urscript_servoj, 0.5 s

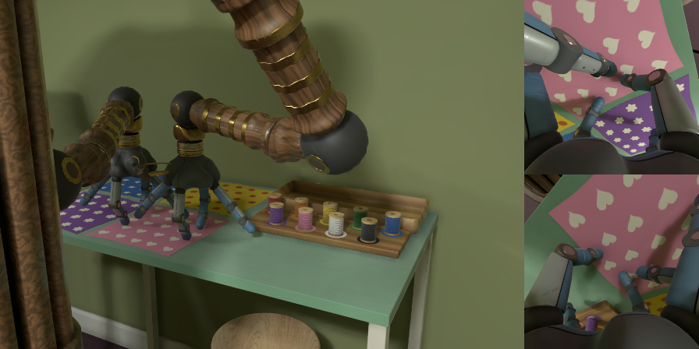R joints 30 41 -96 103 40 -96 64, 499 36 798, 0 0 -100, 99 15 0, 49, tips 0 -35 179, 146 0 158, 0 34 179, -145 0 159. L joints -87 25 104 114 -25 -106 -17, 506 225 798, 0 0 -100, -99 -15 0, 49, tips 0 34 179, 146 0 158, 0 -34 178, -146 0 157. Torso joints 438. Base. Camera -404 -599 1232, 86 43 -27, 45 -89 0
servoj([0.5316, 0.7070, -1.6842, 1.7973, 0.7018, -1.6715, 1.1168]) # right
rq_move(191) # right
set_thumb([0.000, -0.035, 0.179]) # right
set_index([0.146, 0.000, 0.158]) # right
set_middle([0.000, 0.034, 0.179]) # right
set_ring([-0.145, 0.000, 0.159]) # right
servoj([-1.5264, 0.4304, 1.8233, 1.9888, -0.4313, -1.8461, -0.2971]) # left
rq_move(191) # left
set_thumb([0.000, 0.034, 0.179]) # left
set_index([0.146, 0.000, 0.158]) # left
set_middle([0.000, -0.034, 0.178]) # left
set_ring([-0.146, 0.000, 0.157]) # left
set_torso([0.438])
set_base([0.000, 0.000, 0.0000])

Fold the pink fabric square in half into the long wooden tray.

servoj([0.5315, 0.7048, -1.6857, 1.7938, 0.7009, -1.6682, 1.1152]) # right
rq_move(225) # right
set_thumb([0.000, -0.023, 0.175]) # right
set_index([0.136, 0.000, 0.165]) # right
set_middle([0.000, 0.019, 0.173]) # right
set_ring([-0.135, 0.000, 0.167]) # right
servoj([-1.5250, 0.4306, 1.8223, 1.9861, -0.4319, -1.8478, -0.2967]) # left
rq_move(230) # left
set_thumb([0.000, 0.023, 0.174]) # left
set_index([0.136, 0.000, 0.165]) # left
set_middle([0.000, -0.016, 0.171]) # left
set_ring([-0.137, 0.000, 0.165]) # left
set_base([0.000, 0.000, 0.0001])
